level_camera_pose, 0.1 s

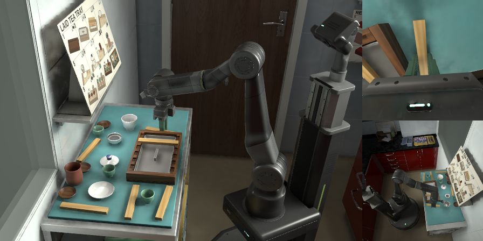R -51 896 1387, 0 100 -1, 31 1 95, 21. Base. Camera 927, 1 52 85, 100 -2 0
R487724597500600499531501595021 B500500500

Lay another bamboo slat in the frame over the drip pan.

R487723597500600499531501595000
